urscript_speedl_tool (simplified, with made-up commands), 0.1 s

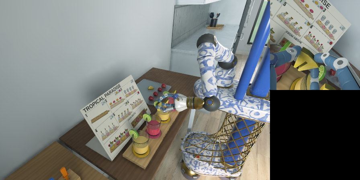R 121 496 678, -83 29 48, 45 -15 88, 31, tips 0 -37 147, 5 4 146, -24 13 148. Base. Camera 691, -2 52 85, 100 4 0

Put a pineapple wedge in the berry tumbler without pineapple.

speedl(in_tool([-0.034, -0.035, 0.016, -0.15, 0.01, -0.11]), a=5)
rq_move(226)
set_thumb([0.000, 0.000, 0.000])
set_index([0.000, 0.000, 0.000])
set_middle([0.000, 0.000, 0.000])
set_base([0.000, 0.000, 0.00])
